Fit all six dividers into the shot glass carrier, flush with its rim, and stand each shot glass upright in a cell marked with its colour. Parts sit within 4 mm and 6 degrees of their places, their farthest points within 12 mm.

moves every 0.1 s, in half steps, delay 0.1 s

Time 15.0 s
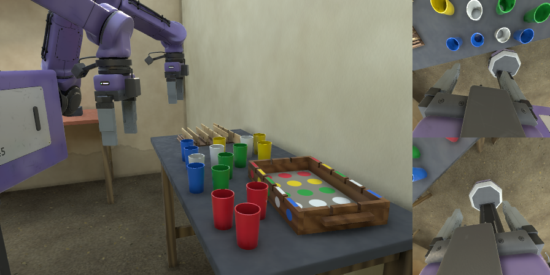C514 R455539400500600500487500401094e411459333 L473533508500600500487500401094e418457448

hold
B500500504
B500500516
B500500532
L498500503 B500500547
R499500504 B500500558
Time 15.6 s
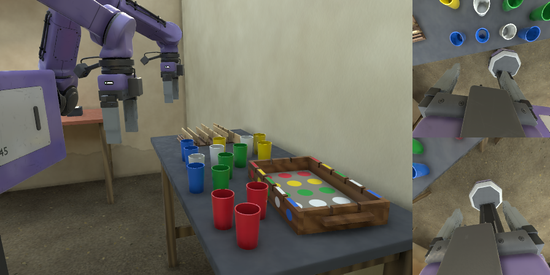C514 R455539405500600500493500400094e414459335 L467533514500600500493500400094e416457450

R499500504 L496500505 B500500567
B500500572
B500500573
B500500570
B500500564
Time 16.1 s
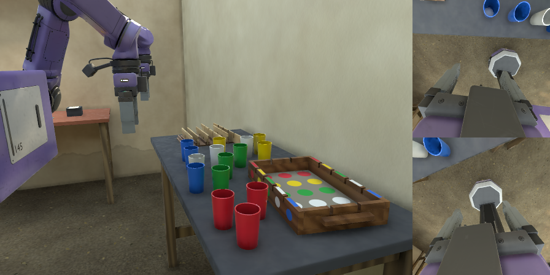C514 R453539428500600500518500402094e430459349 L436533536500600500518500402094e404456461

B500500554
B500500541
B500500527
L502500496
R502500496 L505500497 B506500502
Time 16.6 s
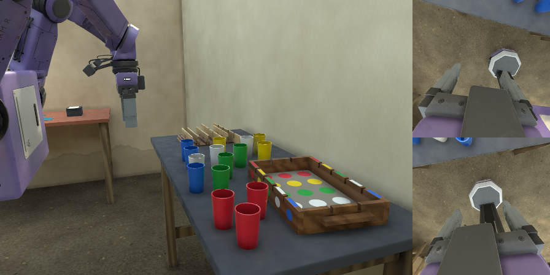C514 R448539442500600500534500406094e440459362 L415533546500600500533500406094e393456468

B516500498
B528500499
B539500500
B549500501
B557500501
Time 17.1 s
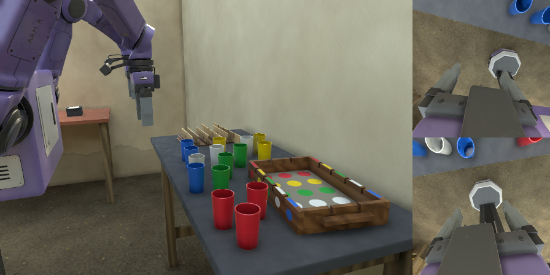C514 R461539446500600500534500406094e450459365 L428533550500600500533500406094e403456471

B562500501
B566500501
B567500501
B567500501
B564500501
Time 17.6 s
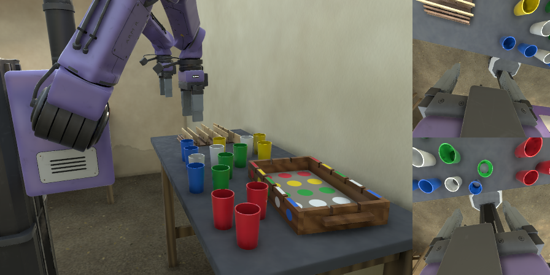C514 R493539458500600500534500406094e481459377 L460533562500600500534500406094e434456482

B559500501
B552500500
B543500500
B533500500
B522500501
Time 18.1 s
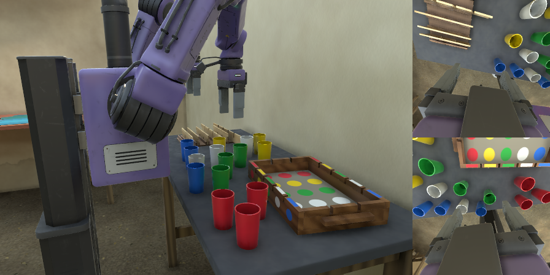C514 R520539468500600500534500406094e509459387 L486533572500600500534500406094e462457493

B511500500
B502500492
B499500476
B499500458
R502500496 L505498497 B500500444
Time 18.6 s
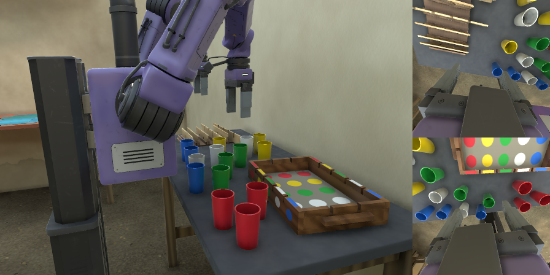C514 R523539466500600500530500405094e513459387 L495533571500600500530500405094e469456494

B500500438
R502500496 L505500496 B500500440
B500500450
B500500466
L497500503 B500500484
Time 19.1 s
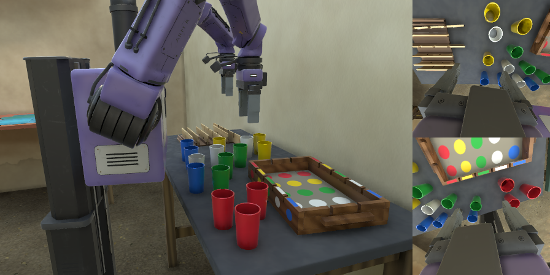C514 R529539447500600500510500401094e502459373 L522533556500600500510500400094e481457486

R500500506 L497500506
hold
L497500503
hold
hold
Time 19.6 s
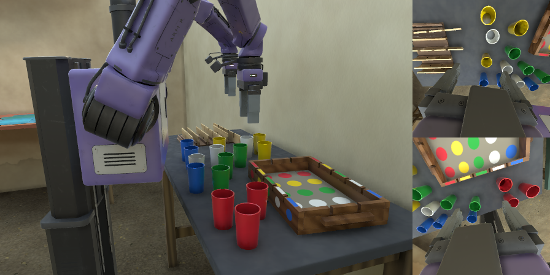C514 R529539446500600500509500400094e500459371 L523533555500600500508500400094e482456485

hold
hold
E500501
E497512
E492529
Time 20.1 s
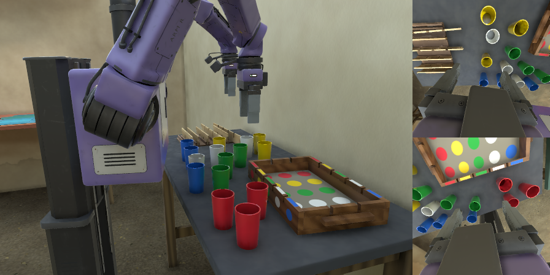C514 R529539446500600500509500400094e500459371 L523533555500600500508500400094e482456485

E488540
E490534
hold
hold
hold
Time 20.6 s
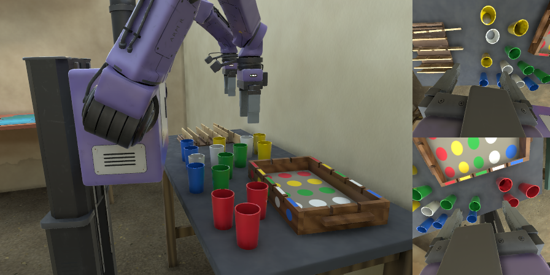C514 R529539446500600500509500400094e500459371 L523533555500600500508500400094e482456485

hold
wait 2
R507500477500492500481 L500508516500508500460
R516500451500482500500 L500518534500518500460
R529500414500470500500 L500532558500532500465
R538500390500460500500e510528394 L501542578500542500500
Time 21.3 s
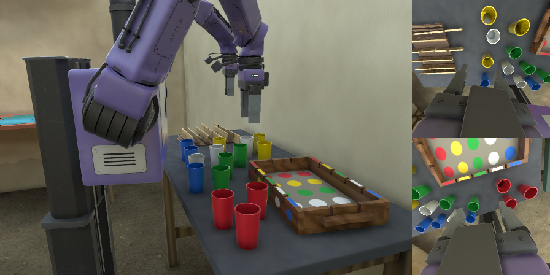C514 R529539444500600500512500401075e500460369 L523534557500600500505500400054e482456487

R543500371500454500500e506540378 L501550591500548500500
R543500362500452500500e501550371 L501552596501552498500
R540502357497450500500e491556373 L500554598501554498500
R537502354497450500500e481562375 L500552598501554498500
R532502353497448500500e473568381 L498552599503554500500
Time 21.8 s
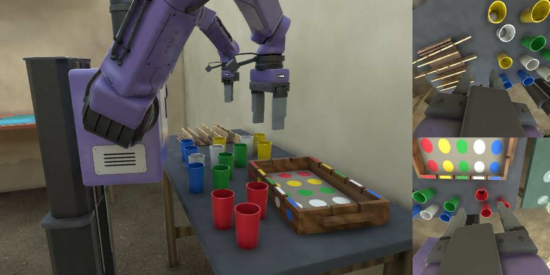C514 R537539420500600501540501409075e501467346 L523543574500600499474499403042e486458505

R530500353497448500500e465574385 L498552599503552500500
R525500352497448500500e459578392 L500554598503552500500
R523500355497452500500e455582402 L501554599501552498500
R517500374497458500500 L501554599501554498500
R513502397497466500500 L498554599501554498500
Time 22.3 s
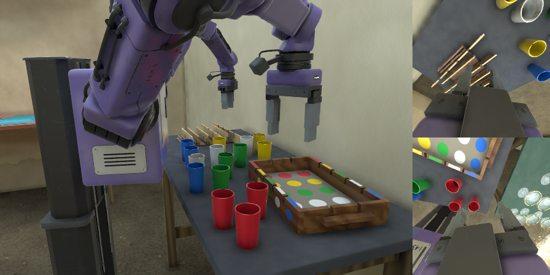C514 R543539391500600501569500428075e494482323 L523553593500600499442499419042e488465525

R507500434497476500500 L498554599501554498500
R503500466 L500554601501554498500
L501554599501552498500e499580584
R501500496 L500552598503552500500
R501500498500500500500 L499546587503546500500
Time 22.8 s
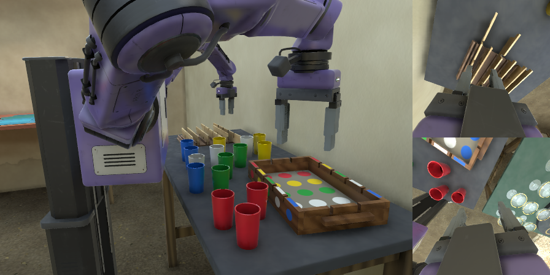C514 R545539378500600500580500440075e489490315 L523563612500600499416499445042e487478544

L501536569503538500500
L500522545501524498500
hold
L499504510
hold
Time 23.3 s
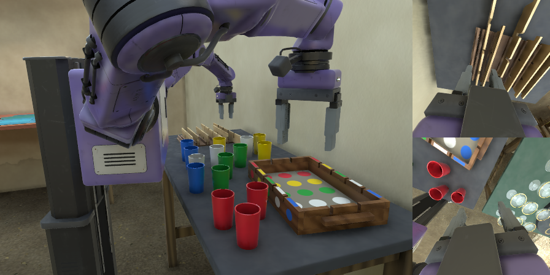C514 R545539378500600500580500440075e489490315 L523570625500600500406500466042e487491554

hold
hold
L500518500500500500480
L497538500
L497568500
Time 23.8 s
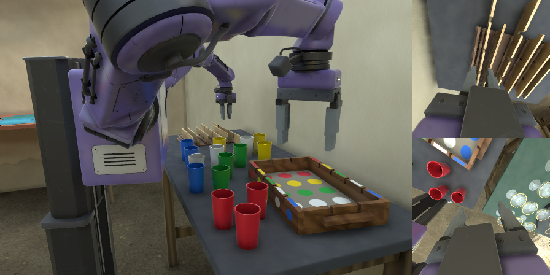C514 R545539378500600500580500440075e489490315 L523572625500600500406500467022e486491554

L497588500
L497590500
L499576502
L500548500
hold
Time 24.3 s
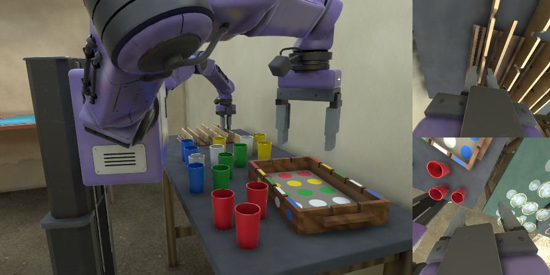C514 R545539378500600500580500440075e489490315 L523587625500600499406500467022e488498556

hold
hold
hold
L500500500500500500478
hold
hold
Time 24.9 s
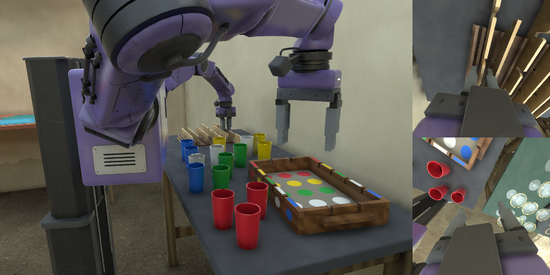C514 R545539378500600500580500440075e489490315 L523589625500600500406500467017e488500557

hold
L500496500
L500476497
L501450493
L507416477e499436470
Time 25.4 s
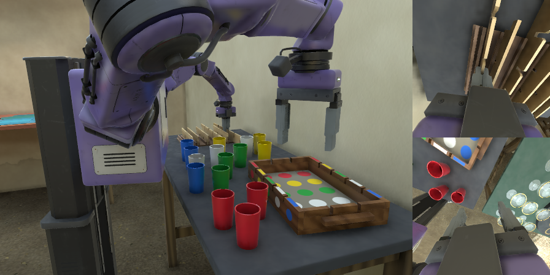C514 R545539378500600500580500440075e489490315 L523588625500600500406500467005e488500557

L512396455500502500500
L523394428
L529406403500504500500
L536428383
L539448370499504502500
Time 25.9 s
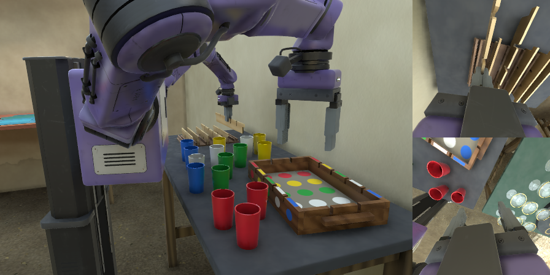C514 R545539378500600500580500440075e489490315 L526571616501600500405501468005e488484548

L543468362499504502500e515430407
L543484360499506502500
L545494357
L545498357499506502500
L545500357
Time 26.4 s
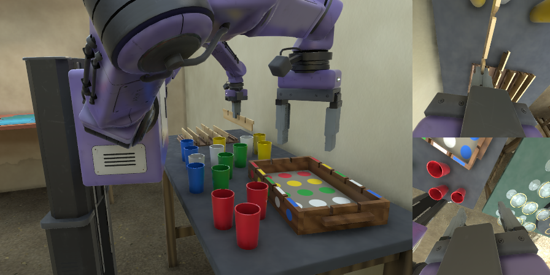C514 R545539378500600500580500440075e489490315 L535564590500600501404500471005e490469530

L545502357500506500500e511470414
L544502355e511476414
L545502357498506499500e511480414
L544502358
L544502358497506500500
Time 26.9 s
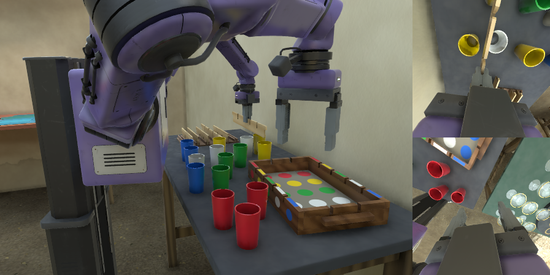C514 R545539378500600500580500440075e489490315 L544564562500600501404501474005e492463513

L544502358
L544500358499506502500
L544500358e504502422
L545500357500506500500e504506422
L544502358
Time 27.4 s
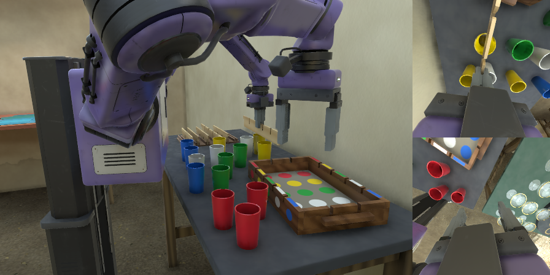C514 R545539378500600500580500440075e489490315 L553564534500600500403500477005e493462498

L546502359498506499500e502508449
L546500359e502506467
L546500359497506500500e505506486
L544500358e510508498
L545500357500504500500e517512499
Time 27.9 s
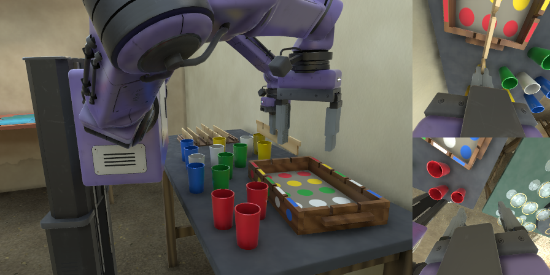C514 R545539378500600500580500440075e489490315 L561565507500600501402500480005e494463487

L547500358500504500500e523518498
L546502359e531526495
L546508359498502499500e538534490
L544516361e546544490
L543526362e553554491
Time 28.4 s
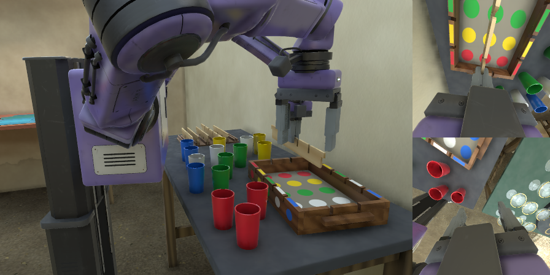C514 R545539378500600500580500440075e489490315 L571565479499600501401500483005e499467486

L542532367e556564490
L536536386e552564489
L529534409e545560488
L519526442
hold
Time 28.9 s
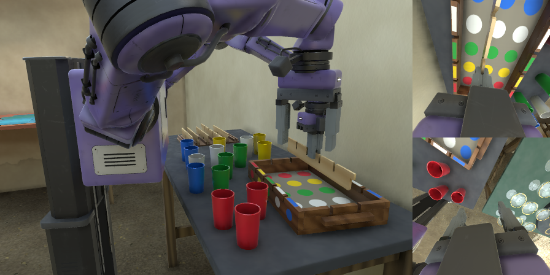C514 R545539378500600500580500440075e489490315 L578571454500600501401500483005e509479484

hold
hold
hold
hold
L500520503
L499540504
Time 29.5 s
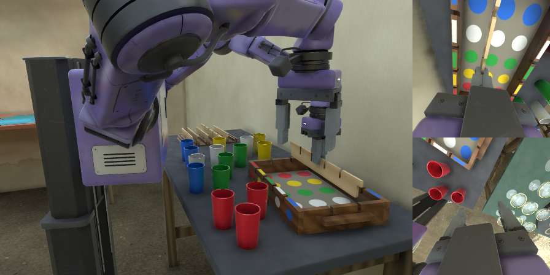C514 R545539378500600500580500440075e489490315 L579573450500600500401500483005e511482483

L499558504e520528507
L500562503e522532514
L499552502500500500500e519528511
L500538500
L500526497
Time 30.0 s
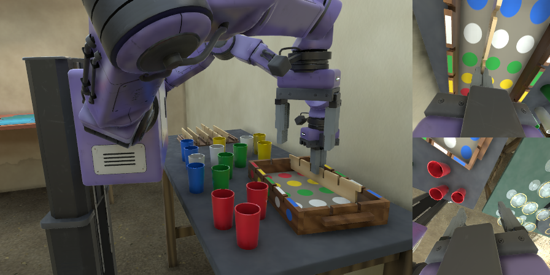C514 R545539378500600500580500440075e489490315 L579582451500600498401500483005e514486485

L500526497
hold
hold
hold
L500510497
L500496497
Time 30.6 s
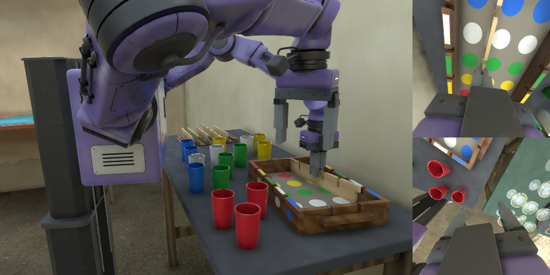C514 R544539378500600500580500440075e489490315 L579583451501600499401501483005e515487485

L500484497506500502500
L500470497510500504500
L498458499516500503500e495494485
L500454500514500502500e495494493
L500458500511500502500e497494500
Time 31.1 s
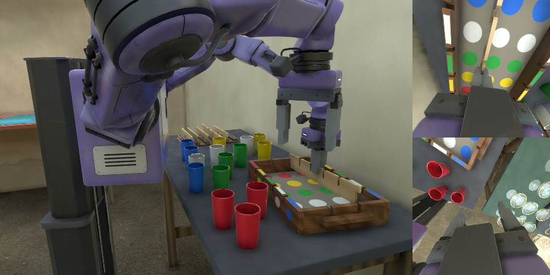C514 R545539378500600500580500440075e489490315 L579580451499600505401500483005e514486483

L500464503507500501500
L500476503
L499484504
L499494502500500500500
hold
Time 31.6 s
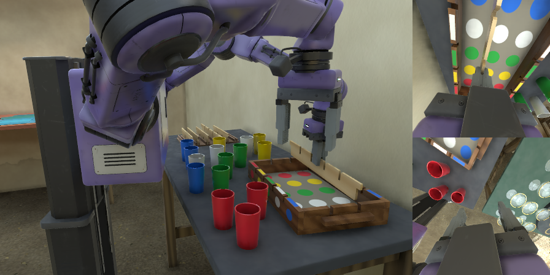C514 R545539378500600500580500440075e489490315 L579574451498599511401500483005e513485482

hold
hold
hold
L500498500497500500500
L500498500496500499500
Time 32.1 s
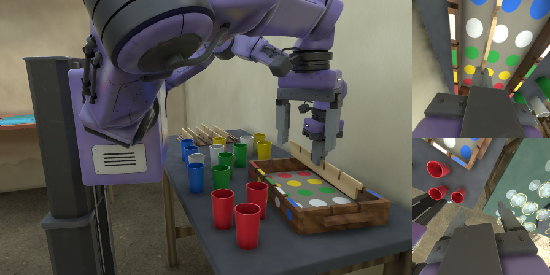C514 R545539378500600500580500440075e489490315 L579573451498599512401500483005e513485482

L501498498494500500500
L500500500496500499500
L500500500
hold
hold
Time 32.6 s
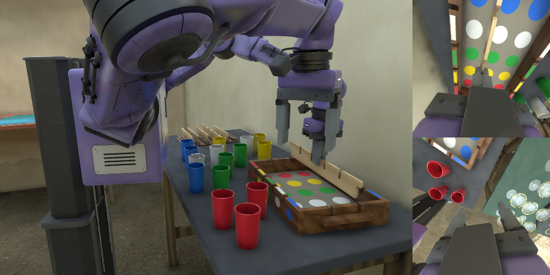C514 R545539378500600500580500440075e489490315 L580573451498600509401500483005e513485483

hold
L499506502
L499516502
L499530502
L500542500
L500548500
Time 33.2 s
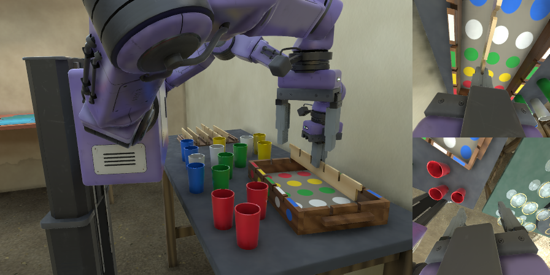C514 R545539378500600500580500440075e489490315 L579576451499600509401500483005e513485483

L500548500
L500546500
L500542500
L500536500
L500534500500500503500e510520504
